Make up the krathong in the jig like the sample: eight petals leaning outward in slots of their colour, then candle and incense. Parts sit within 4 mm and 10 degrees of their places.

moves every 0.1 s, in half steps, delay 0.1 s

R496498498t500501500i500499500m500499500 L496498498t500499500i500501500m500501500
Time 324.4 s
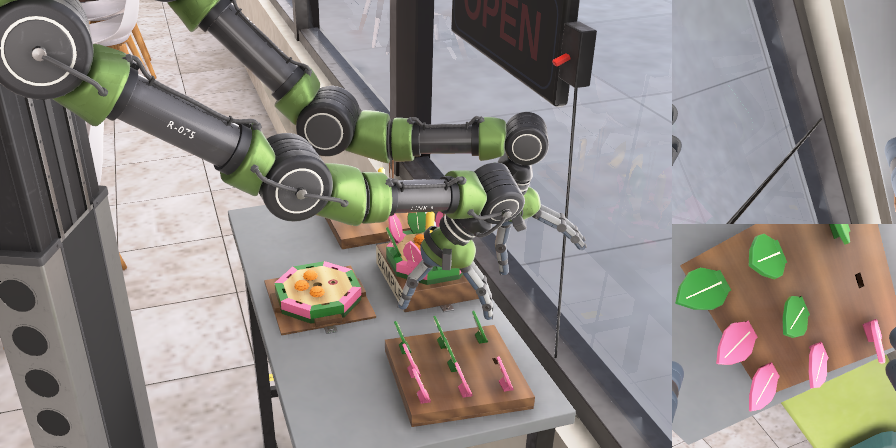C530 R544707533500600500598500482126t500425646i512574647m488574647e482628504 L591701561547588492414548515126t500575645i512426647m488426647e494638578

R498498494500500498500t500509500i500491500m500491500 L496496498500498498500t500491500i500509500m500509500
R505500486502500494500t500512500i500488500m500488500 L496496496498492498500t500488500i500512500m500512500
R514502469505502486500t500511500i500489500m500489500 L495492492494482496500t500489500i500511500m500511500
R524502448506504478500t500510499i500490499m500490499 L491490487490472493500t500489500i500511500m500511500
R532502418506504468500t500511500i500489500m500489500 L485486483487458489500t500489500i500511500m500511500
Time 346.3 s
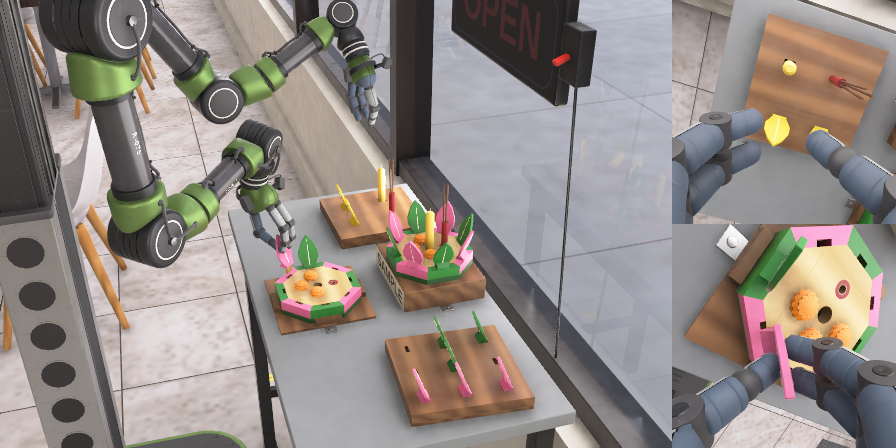C530 R466721610537590477577456455000t500491644i512508646m488509646e417671539 L515683692509599507544502410027t500523646i512478647m488478647e431658665

hold
hold
hold
R498502498502500498500
R500506498502502498500
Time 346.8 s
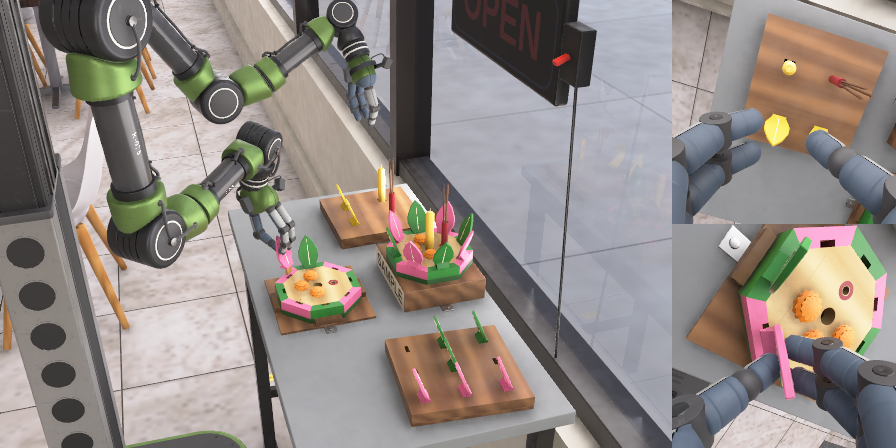C530 R466722610537590477577456454000t500491644i512508646m488509646e417671539 L515683692509599507544502410027t500523646i512478647m488478647e431658665

R500510496504504498500
R500512498
R498512498502502498500
R498512498
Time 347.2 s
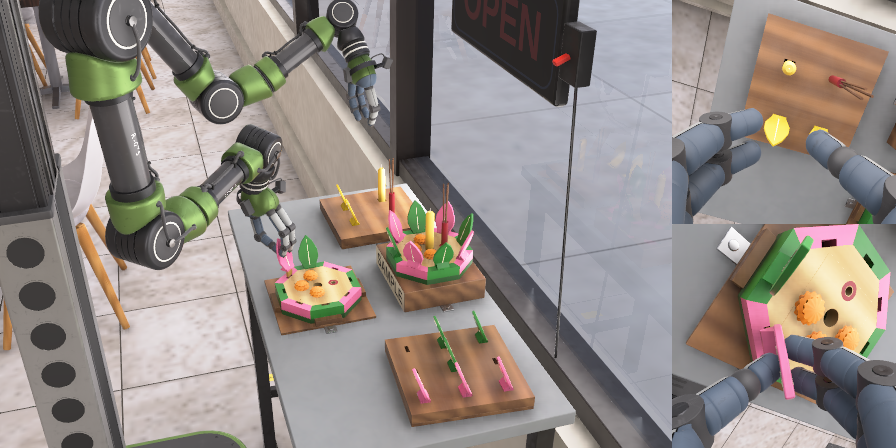C530 R466724610538590478576456452000t500491644i512508646m488509646e416671538 L515683692509599507544502410027t500523646i512478647m488478647e431658665

R498512498
R498514498
R498514498
R498514498
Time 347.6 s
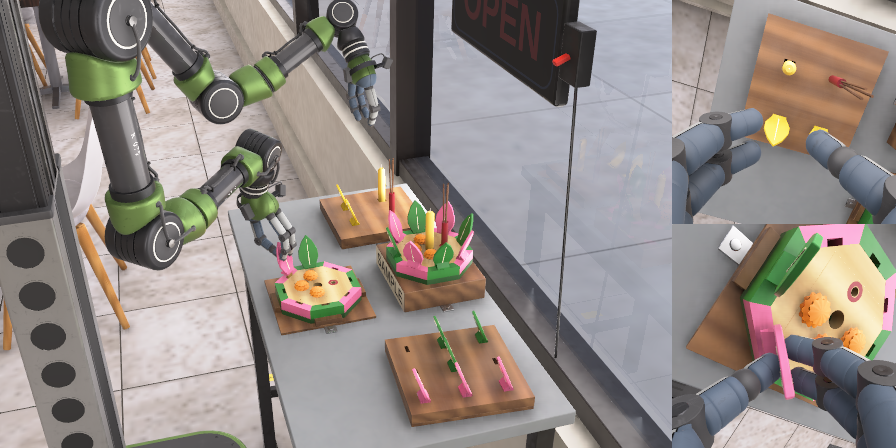C530 R466726610538590478576456452000t500491644i512508646m488509646e416671538 L515683692509599507544502410027t500523646i512478647m488478647e431658665

R498514498t500508497i500491496
R498510498
hold
hold
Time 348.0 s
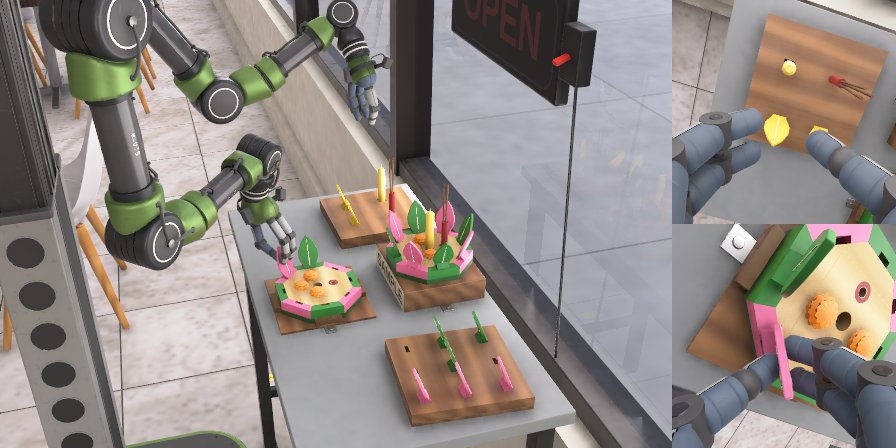C530 R466728610538590478576456452000t500491645i512508646m488508646e416671538 L515683692509599507544502410027t500523646i512478647m488478647e431658665

Ri500492497
Rt500504499i500496499m500497499
Rt500499500i500501500m500501500
Rt500498500i500502500m500502500
Rt500497500i500503500m500503500
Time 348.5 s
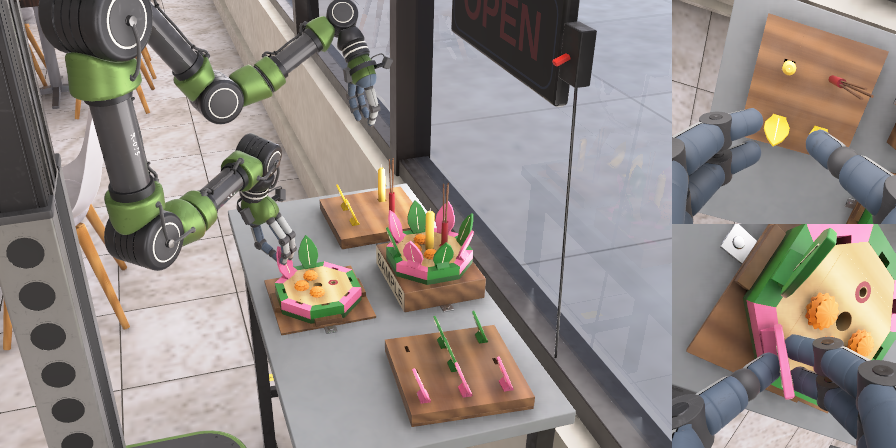C530 R466728610538590478576456452003t500489645i512509647m488510646e416671538 L515683692509599507544502410027t500523646i512478647m488478647e431658665

Rt500496500i500504500m500504500
Rt500494500i500506500m500505500
Ri500506500m500505500
hold
hold
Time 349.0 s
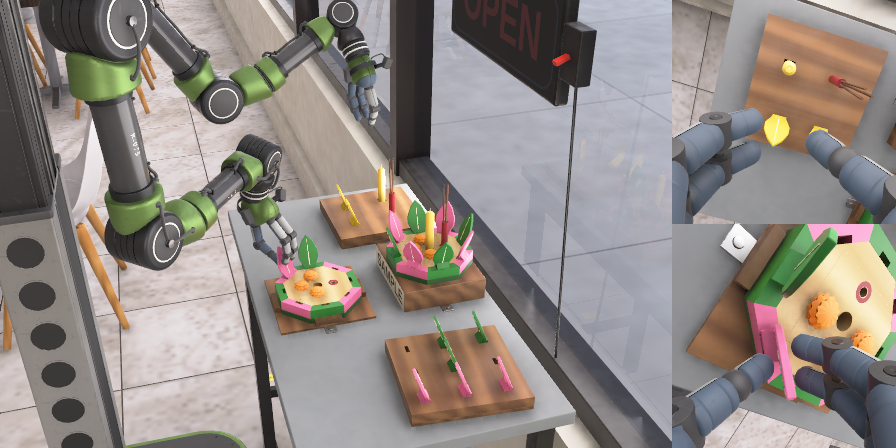C530 R466728610538590478576456452012t500485645i512513647m488514646e416671538 L515683692509599507544502410027t500523646i512478647m488478647e431658665

Rt500499501
R498494500
R494484502
R488462505
R479440509
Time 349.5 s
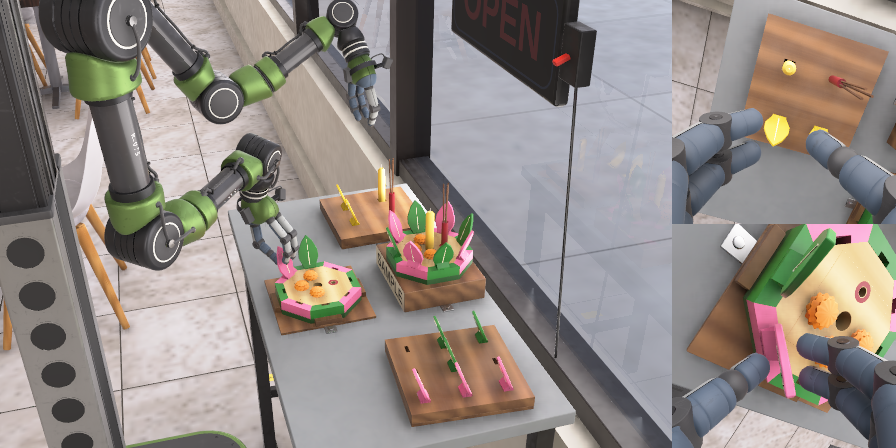C530 R466728610538590478576456452018t500482646i512517647m488516646e416671538 L515683692509599507544502410027t500523646i512478647m488478647e431658665

R480426505
R486426493500498500500
R508438467500496500500
R531458436500492500500
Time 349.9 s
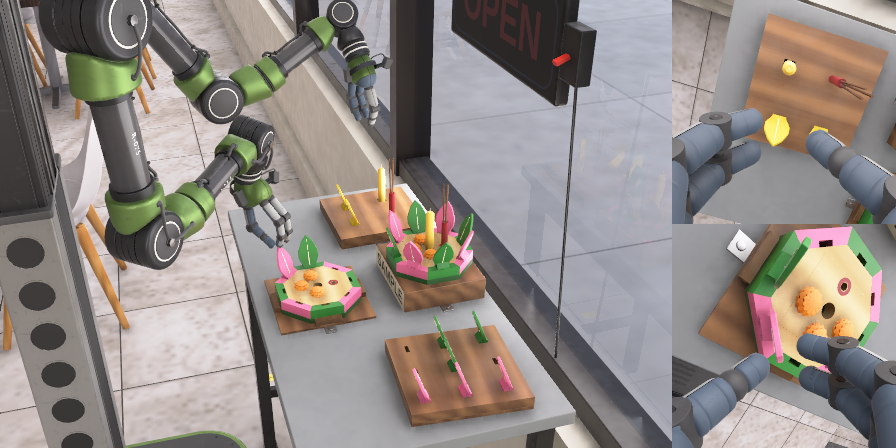C530 R463717611539590478576456452018t500482646i512517647m488516646e416671538 L515683692509599507544502410027t500523646i512478647m488478647e431658665

R555478404498486500500
R571494381498480500500
R580502367500474498500
R584506364502470494500
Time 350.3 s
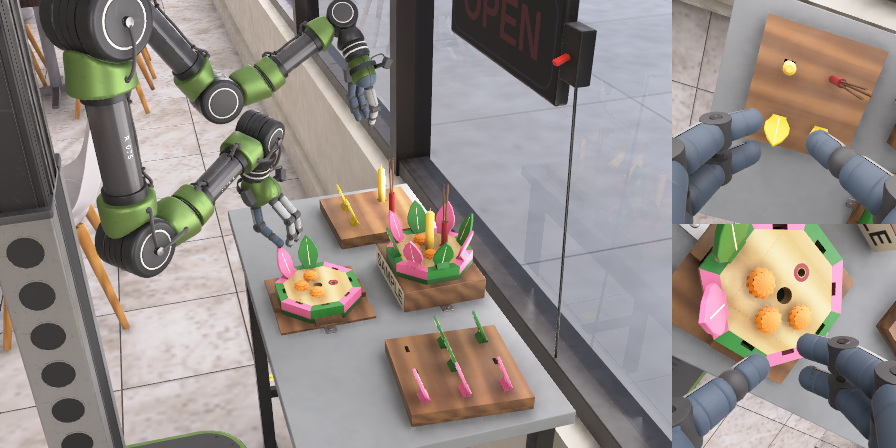C530 R471712597540590481580456458018t500482646i512517647m488516646e412671532 L515683692509599507544502410027t500523646i512478647m488478647e431658665

R584508362503468490500
R584510362503466486500
R586510362501466482500
R586510362497466482500
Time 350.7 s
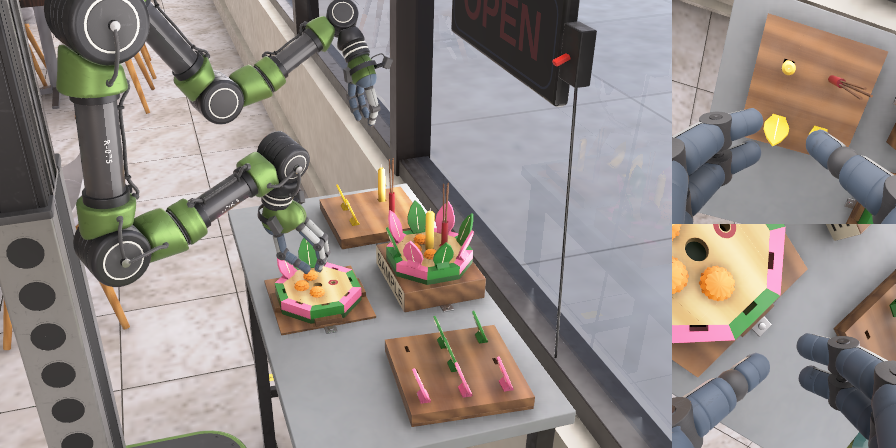C530 R486713574546589491584454472018t500482646i512517647m488516646e404670528 L515683692509599507544502410027t500523646i512478647m488478647e431658665

R586510362493464483500
R586510360489462487500
R588510360486462493500
R588510360484464497500
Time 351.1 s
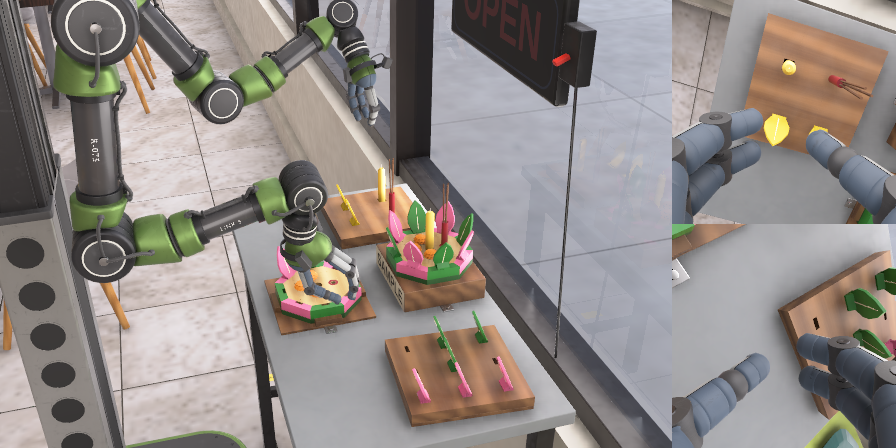C530 R501714551554584501584446491018t500482646i512517647m488516646e401670532 L515683692509599507544502410027t500523646i512478647m488478647e431658665

R588510362486470503500
R586510366489476507500
R579510377493482512500
R570512395495490512500
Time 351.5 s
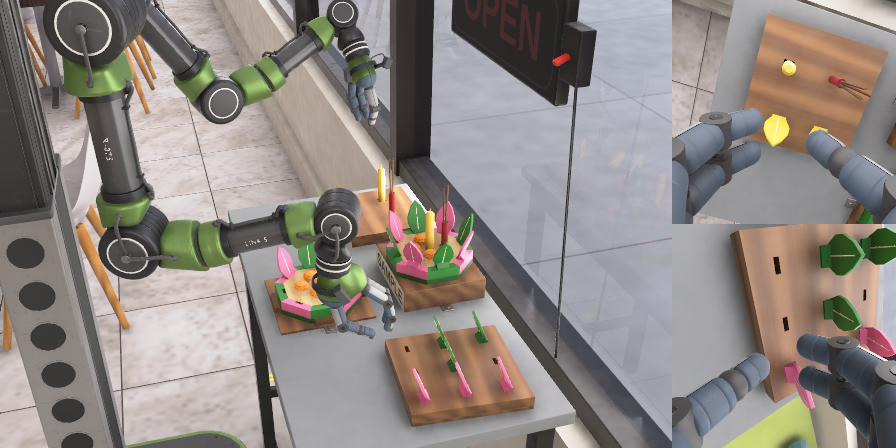C530 R516716528553585506584447511018t500482646i512517647m488516646e415671534 L515683692509599507544502410027t500523646i512478647m488478647e431658665

R552514420497496512500
R532516448499500510500
R516512473499500508500
R505506488
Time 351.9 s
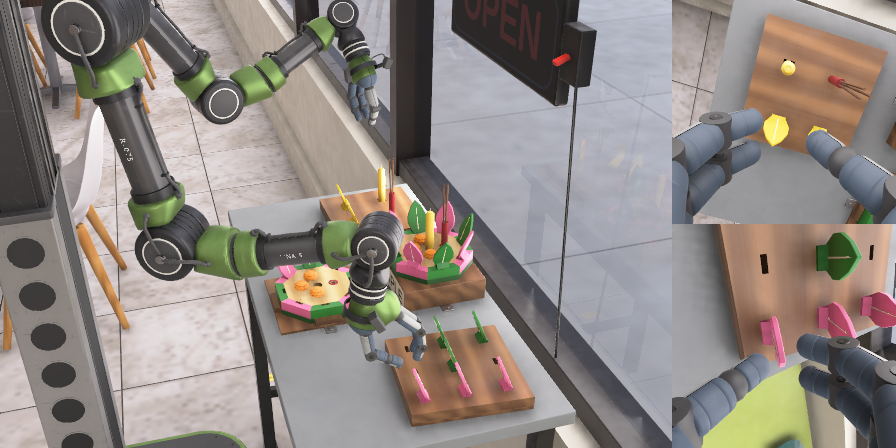C530 R526719513547588507587453515018t500482646i512517647m488516646e430670531 L515683691509599507544502410027t500523646i512478647m488478647e431658665

R500502496
hold
hold
R502508500
R506520502
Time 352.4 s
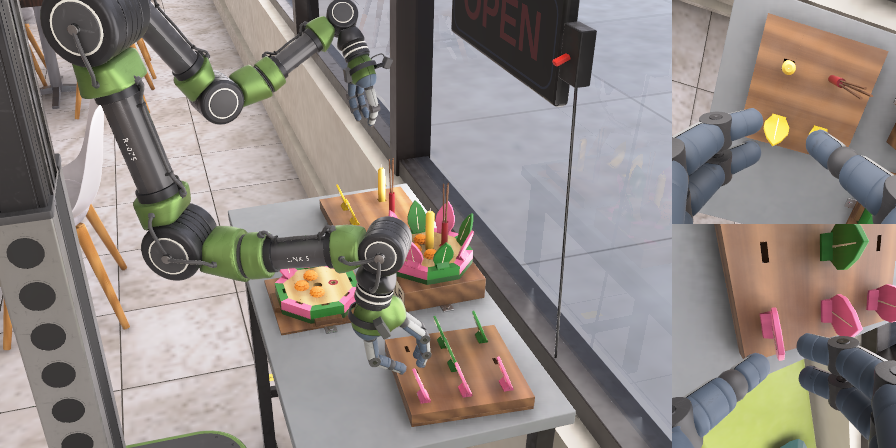C530 R526720511545589507588455515018t500482646i512517647m488516646e433669530 L515683691509599507544502410027t500523646i512478647m488478647e431658665

R514538503502500502500
R518548503502502504500t500505500i500496500m500497501
R518548503t500506500i500495500m500496501
R512538503t500506500i500495500m500496500
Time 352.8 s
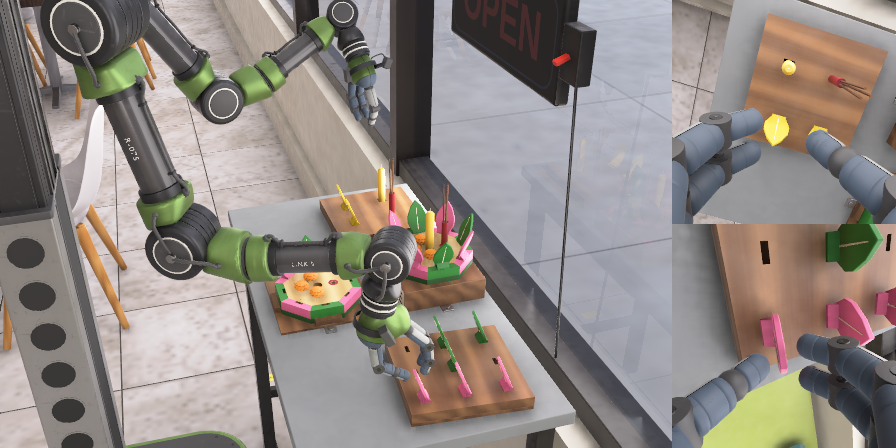C530 R528726512544590507588456515017t500483646i512516647m488516646e435669530 L515683691509599507544502410027t500523646i512478647m488478647e431658665

R506520500t500506500i500495500m500494500
R500508500t500506500i500495500m500494500
Rt500506500i500495500
Rt500501500i500495500
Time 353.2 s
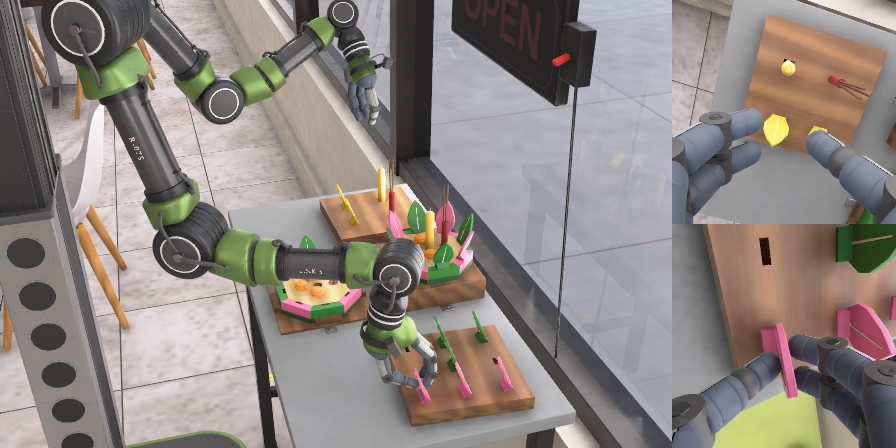C530 R530731512543590507589456514004t500490646i512511647m488511647e437668529 L515683691509599507544502410027t500523646i512478647m488478647e431658665

Rt500505497i500497498m500496498
Rt500509496i500494497m500493497
Rt500513494i500492496m500491496
Rt500512494
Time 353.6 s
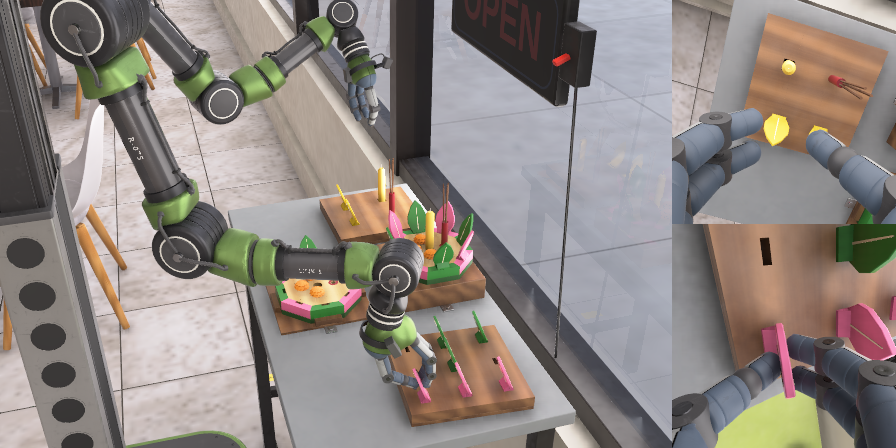C530 R530731512543590507589456514002t500491646i512509647m488509647e437668529 L515683691509599507544502410027t500523646i512478647m488478647e431658665

Ri500491496m500491496
Rt500511495
R498492500
R498482500
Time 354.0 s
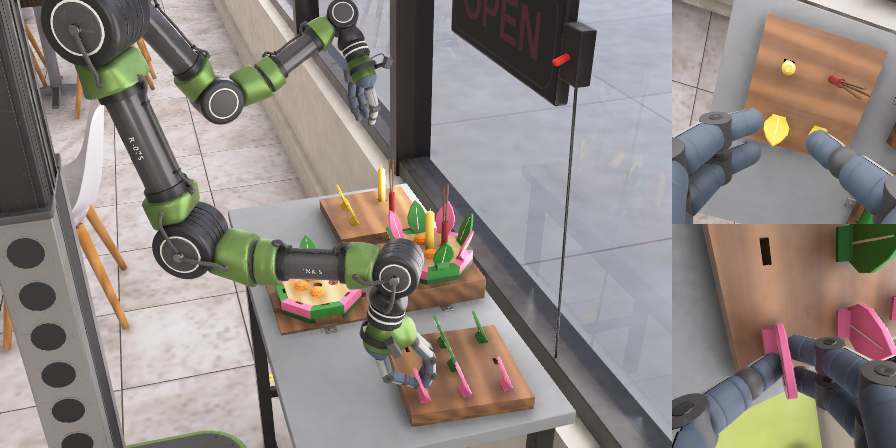C530 R530731512543590507589456514000t500492645i512509647m488509647e437668529 L515683691509599507544502410027t500523646i512478647m488478647e431658665

R498462500500500498500
R498438502500500496500
R491426517499504492500
R481430545497510484500
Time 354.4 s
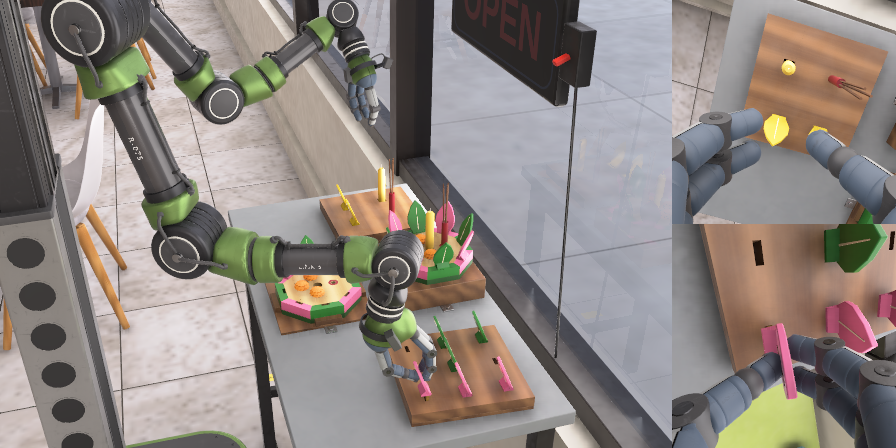C530 R530727512544590507589456514000t500492645i512509646m488509647e437668529 L515683691509599507544502410027t500523646i512478647m488478647e431658665

R468446580499526480500
R460468613505546482500
R454482629511568491500
R454494633514584501500
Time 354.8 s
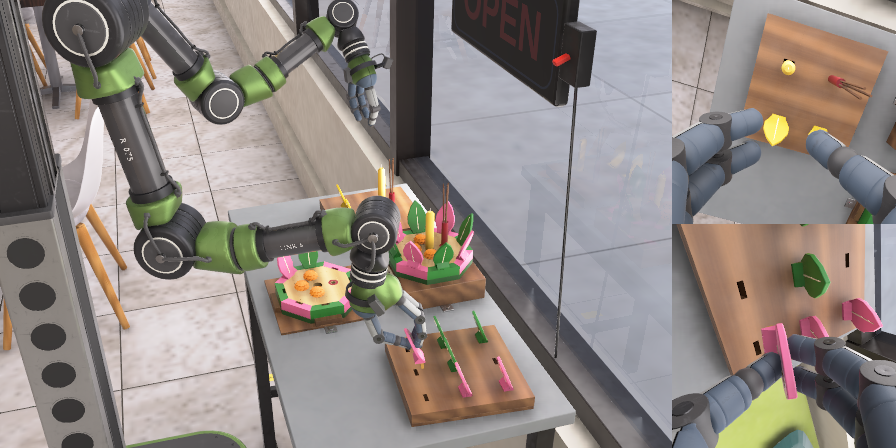C530 R527716521552586502585448507000t500492645i512509646m488509647e427670533 L515683691509599507544502410027t500523646i512478647m488478647e431658665

R456498631513592511500
R459502627509596519500
R461502627507596521500
R461502625505598514500
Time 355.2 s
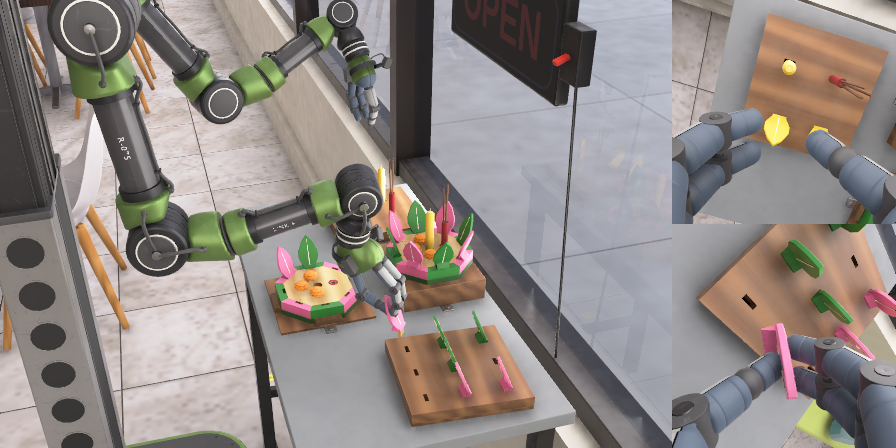C530 R519715546545587479576451457000t500492645i512509646m488509647e423671536 L515683692509599507544502410027t500523646i512478647m488478647e431658665

R461500627503598508500
R459500625502600504500
R459500625502600500500
R461500623502600500500
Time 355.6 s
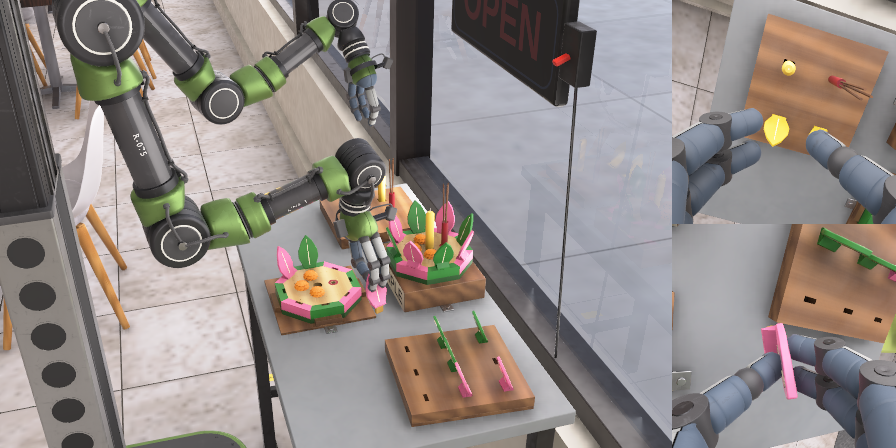C530 R513715567521590461543455421000t500492645i512509646m488509647e429670541 L515683692509599507544502410027t500523646i512478647m488478647e431658665

R461502623502600500500
R461500625504598500500
R458502629502592498500
R454502635502580498500
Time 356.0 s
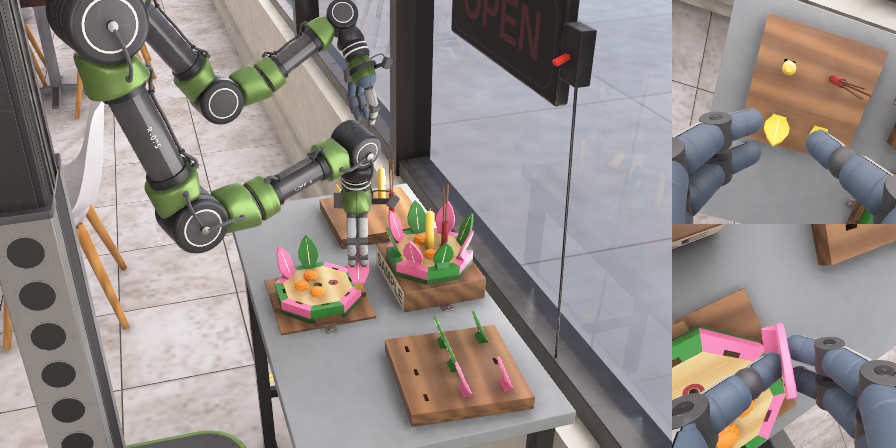C530 R507715585499589455498455411000t500492645i512509646m488509647e435668549 L515683692509599507544502410027t500523646i512478647m488478647e431658665

R454510629502562498500
R458520615502542500500
R468528584502524500500
R480532549
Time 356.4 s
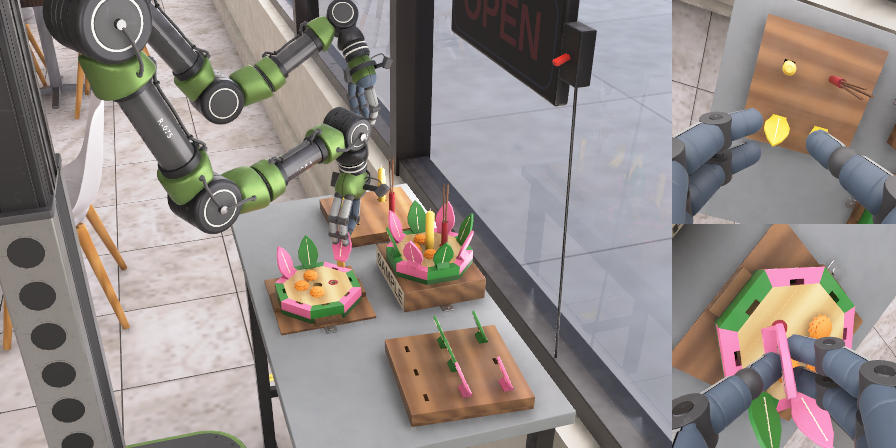C530 R499717610480590461457456421000t500492645i512509646m488509647e440664559 L515683692509599507544502410027t500523646i512478647m488478647e431658665

R490526521
hold
hold
hold
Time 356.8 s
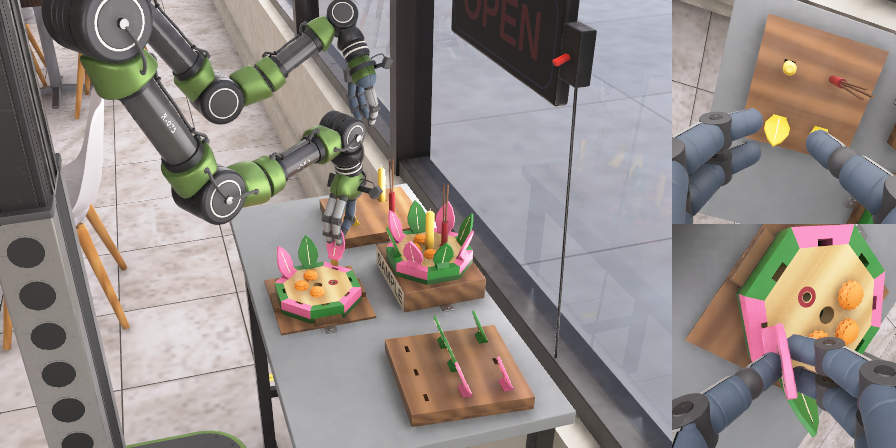C530 R496722617477590462454456423000t500492645i512509646m488509647e440663562 L515683692509599507544502410027t500523646i512478647m488478647e431658665

hold
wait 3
R500498496
hold
hold
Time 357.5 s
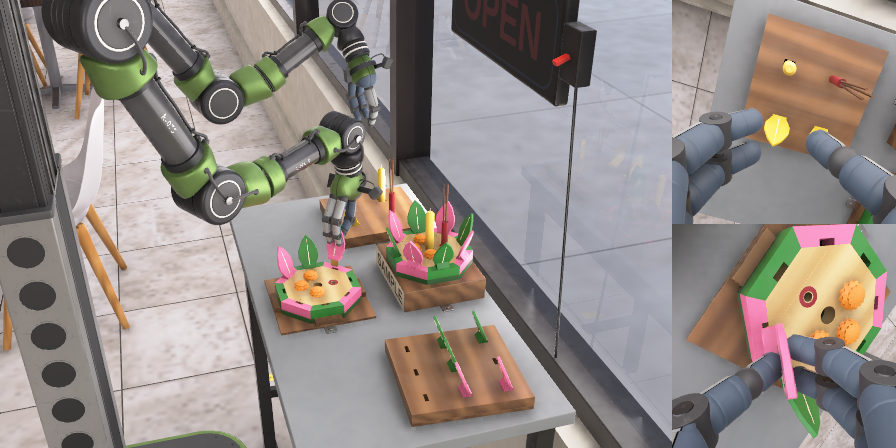C530 R496722617478590462454456423000t500492645i512509646m488509647e440663562 L515683692509599507544502410027t500523646i512478647m488478647e431658665

hold
R498500498
R498502498
R500506498500498502500
R500510498
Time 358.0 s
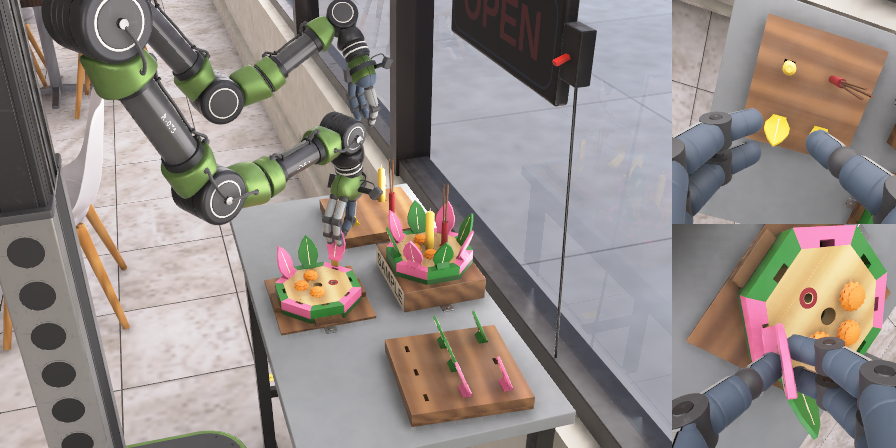C530 R496722617478590462454456423000t500492645i512509646m488509647e440663562 L515683692509599507544502410027t500523646i512478647m488478647e431658665

R500512498
R498514498
R498512500
R498512498
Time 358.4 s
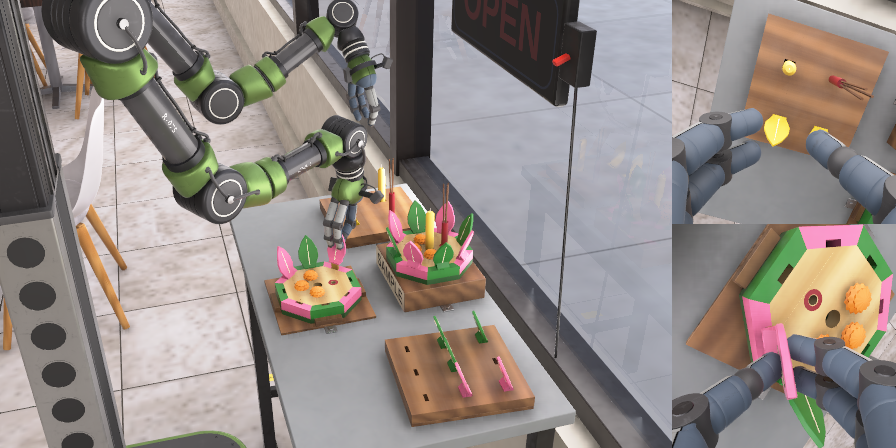C530 R497724617477590462455455423000t500492645i512509646m488509647e441663562 L515683692509599507544502410027t500523646i512478647m488478647e431658665

R498514498
R498514498
R500514498
R500512498
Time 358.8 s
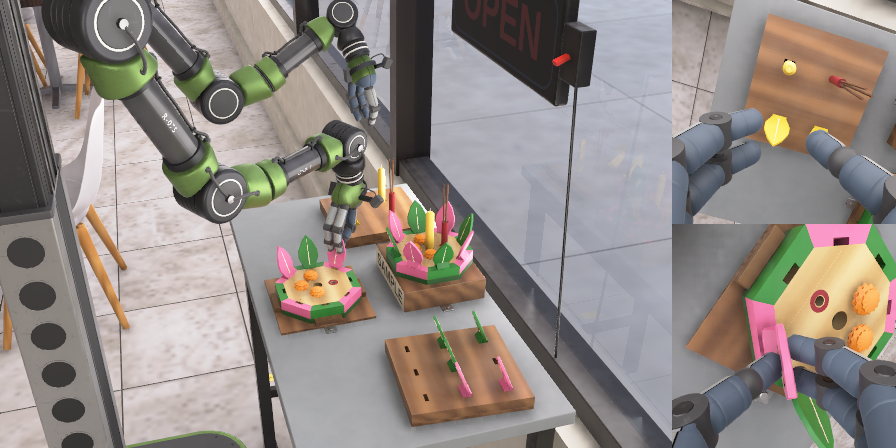C530 R496727617477590462455456423000t500492645i512509646m488509647e441663563 L515683692509599507544502410027t500523646i512478647m488478647e431658665

hold
R498502498
hold
hold
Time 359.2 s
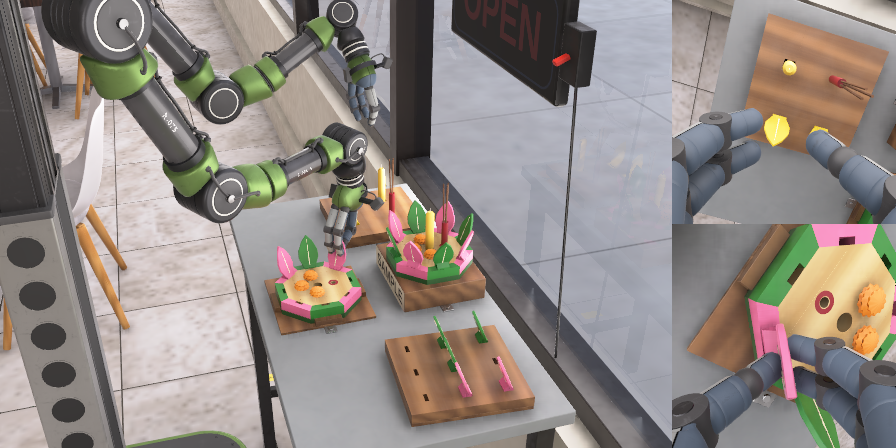C530 R497728617477590462455456423000t500492645i512509646m488509647e441663563 L515683692509599507544502410027t500523646i512478647m488478647e431658665

Rt500507497i500493497m500493497
Rt500502499i500498499m500498499
Rt500499500i500501500m500501500
Rt500498500i500502500m500502500
Rt500497500i500503500m500503500
Rt500495500i500504500m500504500
Rt500492500i500507500m500507500
Ri500505500m500505500
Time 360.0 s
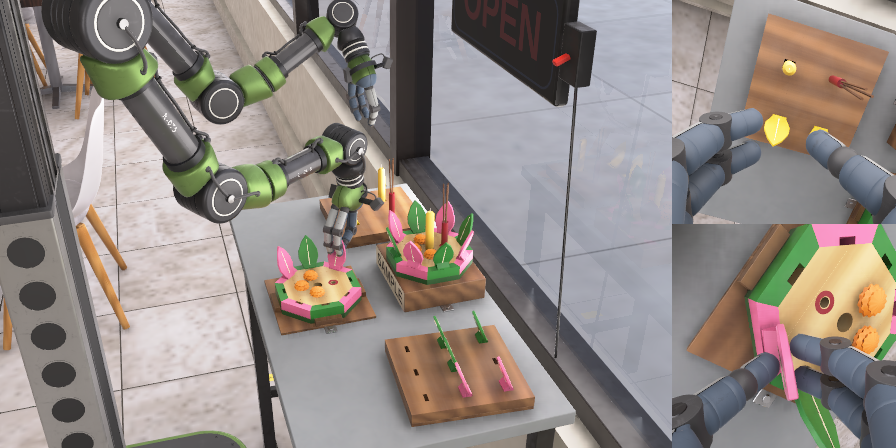C530 R497729617477590462455456423009t500487646i512513647m488513647e441663563 L515683692509599507544502410027t500523646i512478647m488478647e431658665

Rt500496500i500503500
hold
R498496498
R500486502
R504472506
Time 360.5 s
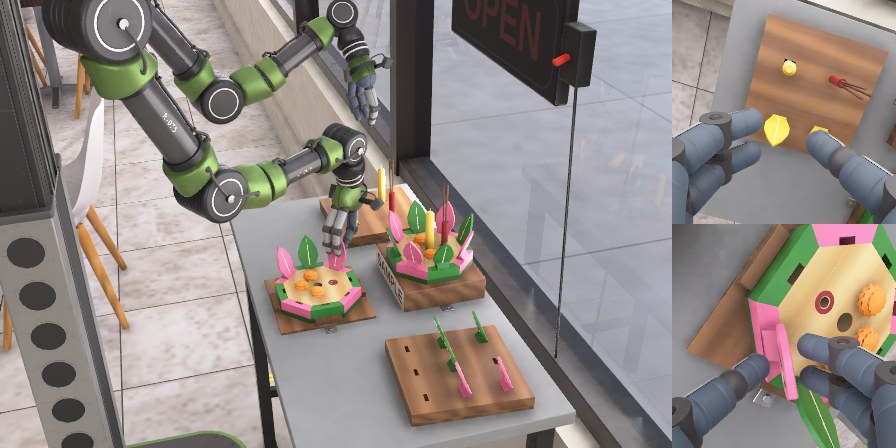C530 R497728617477590462455456423018t500482646i512517647m488517647e441663563 L515683692509599507544502410027t500523646i512478647m488478647e431658665

R509450513
R515436511500498500500
R527434492500492500500
R537444465500480500500
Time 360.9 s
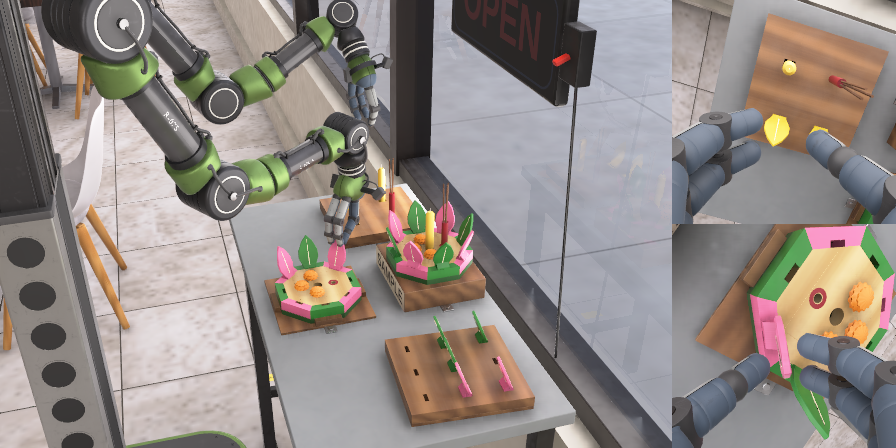C530 R498722619477590462455456422018t500482646i512517647m488517647e443662564 L515683692509599507544502410027t500523646i512478647m488478647e431658665

R547462431500458500500
R553480410500434500500
R551494401500414500500
R547500403500402500500
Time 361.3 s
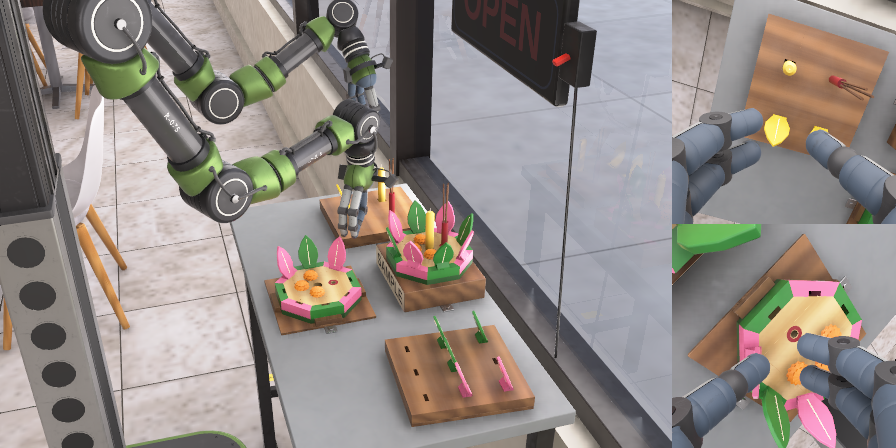C530 R506714610486590458472456415018t500482646i512517647m488517647e444662561 L515683692509599507544502410027t500523646i512478647m488478647e431658665

R545504405500394500500
R545504407500392500500
R545504407500392500500
R545504407500394498500
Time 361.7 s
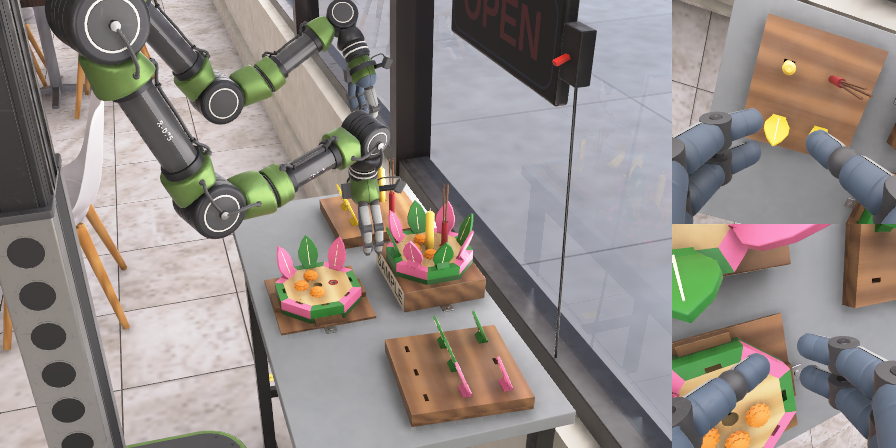C530 R514715594512590458525456414018t500482646i512517647m488517647e441665553 L515683692509599507544502410027t500523646i512478647m488478647e431658665

R545504407500394498500
R545504405500392498500
R547504405500392496500
R547504403501394492500
